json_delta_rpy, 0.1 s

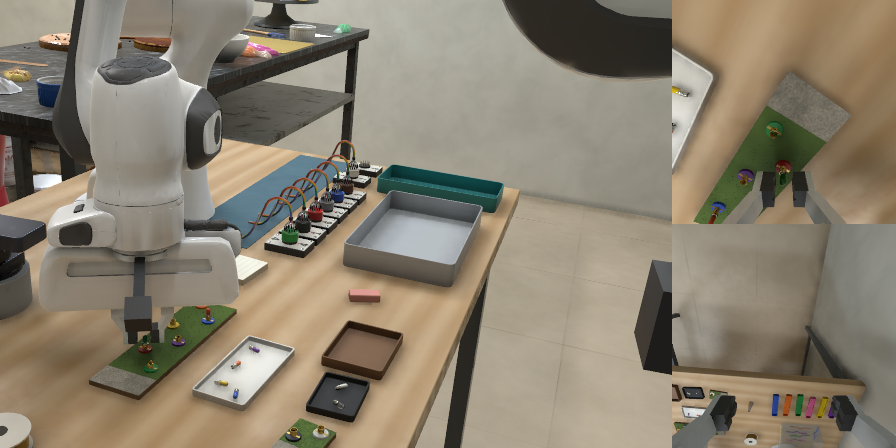R 694 -360 241, 0 0 -100, 0 -100 0, 80. L 227 -36 29, 2 -4 -100, -89 -45 0, 14. Camera 575 -658 444, -21 90 -37, 97 25 7

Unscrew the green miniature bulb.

{"right": {"position": {"x": -0.1, "y": 0.0, "z": 0.0}}, "left": {"rotation": {"roll": 0.0, "pitch": 0.1, "yaw": -1.9}}}
